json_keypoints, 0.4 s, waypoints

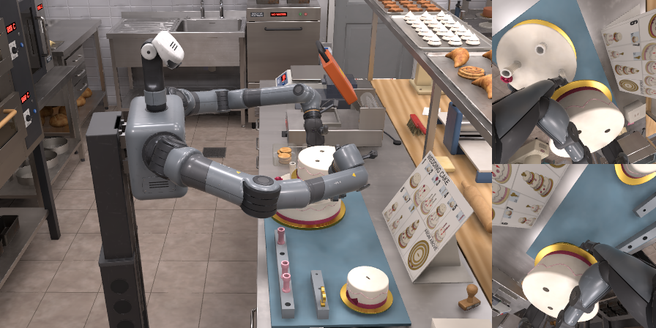R 613 -32 296, 2 99 -14, -3 -14 -99, 96, tips 17 -37 106, 32 130 106, 6 131 108, -20 129 106. L 614 128 296, 1 -99 -13, 2 -13 99, 96, tips 17 37 106, 32 -130 106, 6 -131 107, -20 -128 106. Base. Camera 148 -1612 1138, 10 89 -45, 99 -12 -2
{"right": {"points": [610.4, -150.3, 312.9, 614.1, -23.2, 353.0, 611.0, -39.8, 238.3], "thumb": [16.6, -36.9, 106.2], "index": [31.9, 130.5, 105.7], "middle": [5.6, 130.9, 107.6], "ring": [-20.3, 128.9, 105.6]}, "left": {"points": [612.6, 246.8, 311.6, 615.2, 120.4, 353.7, 613.4, 135.2, 238.7], "thumb": [16.6, 37.0, 106.1], "index": [31.9, -130.4, 105.7], "middle": [5.6, -131.1, 107.1], "ring": [-20.2, -128.1, 105.7]}, "base": [0.0, 0.0, 0.000]}

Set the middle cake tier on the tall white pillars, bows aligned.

{"right": {"points": [626.8, -59.5, 324.5, 609.4, 64.8, 369.1, 607.9, 51.9, 253.8], "thumb": [16.7, -36.8, 106.4], "index": [30.9, 120.0, 112.7], "middle": [5.6, 130.1, 108.5], "ring": [-20.3, 125.9, 107.2]}, "left": {"points": [566.3, 319.8, 322.5, 589.9, 197.1, 368.7, 584.8, 207.4, 253.3], "thumb": [16.7, 37.1, 106.2], "index": [30.8, -125.5, 109.6], "middle": [5.6, -131.1, 107.9], "ring": [-19.3, -122.4, 109.4]}}
